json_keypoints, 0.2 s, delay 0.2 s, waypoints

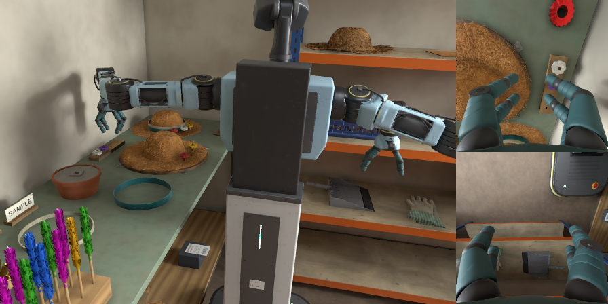R 271 -388 846, 0 0 -100, 0 100 0, 112, tips 19 -66 131, 19 66 131, -19 66 131, -19 -66 131. L 249 695 899, 0 -1 -100, -11 99 -1, 40, tips 18 28 130, 19 -28 131, -19 -28 131, -19 28 131. Base. Camera -1047 -88 1386, 91 20 -37, 22 -97 3
{"right": {"points": [271.1, -387.5, 965.5, 271.0, -453.4, 845.5, 271.0, -321.7, 845.5], "thumb": [18.6, -65.9, 131.1], "index": [18.6, 65.7, 131.2], "middle": [-18.6, 65.7, 131.2], "ring": [-18.6, -65.7, 131.2]}, "left": {"points": [249.0, 696.3, 1018.8, 246.0, 724.4, 898.4, 252.5, 664.8, 899.2], "thumb": [18.1, 28.1, 130.4], "index": [18.6, -28.2, 131.0], "middle": [-18.6, -28.0, 130.8], "ring": [-18.6, 27.8, 130.6]}, "base": [0.0, 0.0, 0.000]}

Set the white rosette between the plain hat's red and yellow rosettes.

{"right": {"points": [271.1, -387.6, 965.4, 270.9, -453.5, 845.4, 271.0, -321.8, 845.3], "thumb": [18.6, -65.8, 131.2]}, "left": {"points": [238.7, 763.6, 958.8, 237.3, 793.9, 838.9, 239.8, 734.1, 838.7], "middle": [-18.6, -28.1, 130.7], "ring": [-18.6, 27.9, 130.5]}, "base": [0.1, 0.0, 0.000]}
